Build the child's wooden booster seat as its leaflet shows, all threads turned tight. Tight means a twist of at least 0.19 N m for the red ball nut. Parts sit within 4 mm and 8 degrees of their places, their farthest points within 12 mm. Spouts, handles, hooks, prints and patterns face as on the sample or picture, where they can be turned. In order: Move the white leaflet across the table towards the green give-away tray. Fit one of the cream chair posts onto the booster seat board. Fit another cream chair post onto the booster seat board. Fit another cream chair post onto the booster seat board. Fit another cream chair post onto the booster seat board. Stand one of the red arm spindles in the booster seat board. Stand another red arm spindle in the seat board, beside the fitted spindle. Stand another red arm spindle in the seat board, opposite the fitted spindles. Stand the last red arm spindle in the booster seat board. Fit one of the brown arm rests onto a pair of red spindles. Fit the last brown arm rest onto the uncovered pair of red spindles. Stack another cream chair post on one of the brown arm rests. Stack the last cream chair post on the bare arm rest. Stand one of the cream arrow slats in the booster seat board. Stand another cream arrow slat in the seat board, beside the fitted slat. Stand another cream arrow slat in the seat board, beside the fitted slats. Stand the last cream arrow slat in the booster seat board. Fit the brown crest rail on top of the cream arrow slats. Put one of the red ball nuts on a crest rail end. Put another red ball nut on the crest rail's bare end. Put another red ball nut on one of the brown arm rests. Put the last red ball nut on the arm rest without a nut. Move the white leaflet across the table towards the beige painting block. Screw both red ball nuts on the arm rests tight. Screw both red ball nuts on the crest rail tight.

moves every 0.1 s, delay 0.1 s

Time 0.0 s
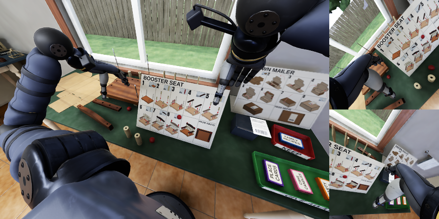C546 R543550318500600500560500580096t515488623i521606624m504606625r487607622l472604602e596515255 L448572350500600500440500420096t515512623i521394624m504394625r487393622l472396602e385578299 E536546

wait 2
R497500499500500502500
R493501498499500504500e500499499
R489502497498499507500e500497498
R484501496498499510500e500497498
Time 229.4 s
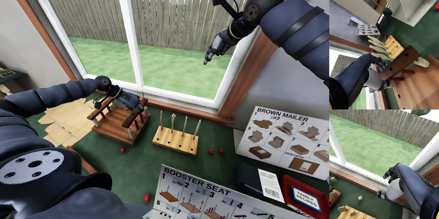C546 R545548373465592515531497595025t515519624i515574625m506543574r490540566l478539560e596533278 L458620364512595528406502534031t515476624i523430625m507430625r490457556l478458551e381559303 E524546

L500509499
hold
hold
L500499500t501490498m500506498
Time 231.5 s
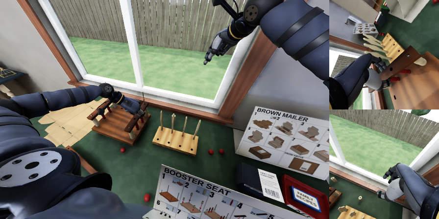C546 R545548373465592515531497595025t515519624i515574625m506543574r490540566l478539560e596533278 L458628364512595530406501534031t515476624i523430625m506430625r490457556l478458551e382560304 E524546

L501507501498500501500
L501508500497500501500
L500507500497500501500
L500505500t501489498m500506499
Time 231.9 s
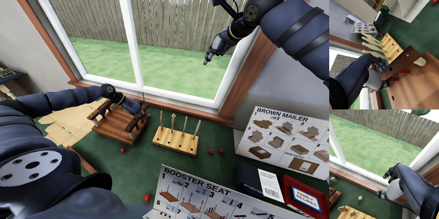C546 R545548373465592515531497595025t515519624i515574625m506543574r490540566l478539560e596533278 L459630364510596527406501534031t514477624i523430625m506430625r490457556l478458551e383561305 E524546

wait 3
Lt501495499i500502500m500503499
Lt500499500i500500501m500500499
Lt500502500i500498500m500498500
Lt500503500i500497500m500497500
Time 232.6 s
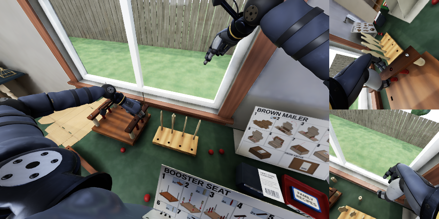C546 R545548373465592515531497595025t515519624i515574625m506543574r490540566l478539560e596533278 L459631364510596526406501534034t514478625i523429626m506429625r490457556l478458551e383561306 E524546

Lt500504500i500496499m500496500
Lt500505500i500495500m500495500r500501502l500501501
Lm500496500r500500504l500502504
Lr500501504l500501503
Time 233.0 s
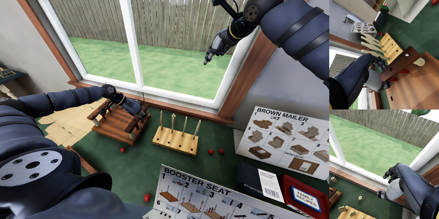C546 R545548373465592515531497595025t515519624i515574625m506543574r490540566l478539560e596533278 L459631364510596526406501534043t514482625i523425625m506424625r490457557l478459552e383561306 E524546

Lt501501500l501501505
Lr500503504l501501504
Lr500502504l501501504
Lr500501504l500500502
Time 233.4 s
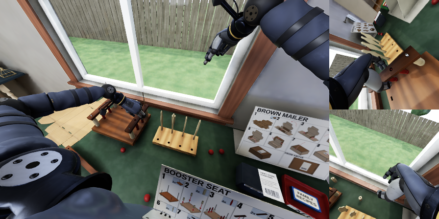C546 R545548373465592515531497595025t515519624i515574625m506543574r490540566l478539560e596533278 L459631364510596526406501534045t515483625i523424625m507423625r490459562l479461557e383561306 E524546

Lr500500502l500500502
Lr500500502l500500501
hold
L500497499
L499492497
L499489497
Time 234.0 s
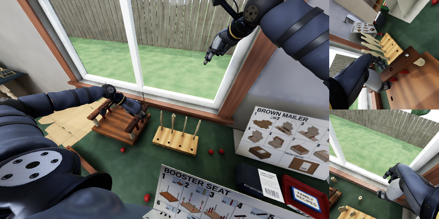C546 R545548373465592515531497595025t515519624i515574625m506543574r490540566l478539560e596533278 L459630364510596526406501534045t515484625i523424625m507423625r490460566l479461560e383561305 E524546

L499489497
L499491498
hold
hold
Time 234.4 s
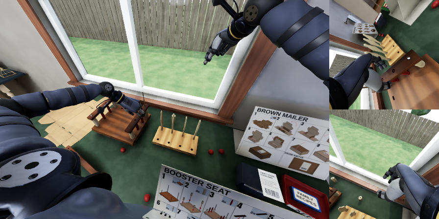C546 R545548373465592515531497595025t515519624i515574625m506543574r490540566l478539560e596533278 L458627363510596526406501534045t515484625i523424625m506423625r490460566l479461560e382560304 E524546

hold
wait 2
Lt500503501i500495501m499504498
Lt500512501i498486501m499520487
Lt500521500i495478500m499528471
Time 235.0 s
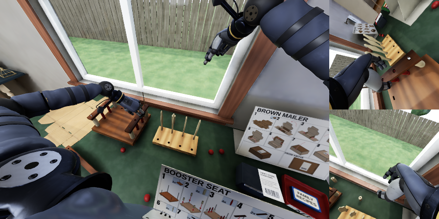C546 R545548373465592515531497595025t515519624i515574625m506543574r490540566l478539560e596533278 L458626363510596526406501534047t515485625i523421626m506426624r490460566l479461560e382560304 E524546

Lt500524498i493479498m500527458
Lt500518497i494484497m501514464
Lm501505479
Lm500501492
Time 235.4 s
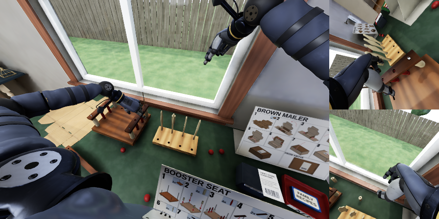C546 R545548373465592515531497595025t515519624i515574625m506543574r490540566l478539560e596533278 L458626363510596526406501534067t515509624i517398625m506456583r490460566l479461560e382560304 E524546

Lm500500497
L500498500500499500500t500491501i500504501
L499490503499497500500t500482502i500512502
L498480507497494500500
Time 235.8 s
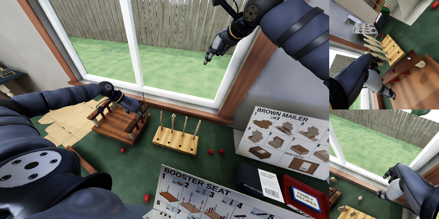C546 R545548373465592515531497595025t515519624i515574625m506543574r490540566l478539560e596533278 L458626363510596526406501533066t515507624i515397624m506456575r490460566l479461560e382559304 E524546

L497469511495489499500t500487500i500514500
L497461514493486499500t500489500i500511500
L496460516492485499500t500488500i500511500
L496462517493484498500t500494500i500512500
